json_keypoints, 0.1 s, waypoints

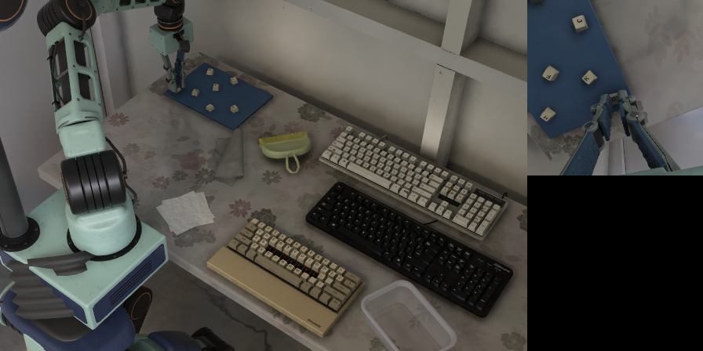R 564 290 39, -1 0 -100, -99 17 0, 13. Base. Camera -599 -873 1332, 56 42 -71, 60 -80 0
{"arm": {"points": [564.7, 290.4, 158.6, 580.2, 287.4, 38.5, 548.0, 292.9, 38.6]}, "base": [0.0, 0.0, 0.000]}

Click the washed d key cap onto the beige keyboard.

{"arm": {"points": [563.3, 284.0, 174.1, 572.9, 282.2, 54.0, 553.1, 285.3, 54.1]}, "base": [0.4, 0.7, 0.001]}
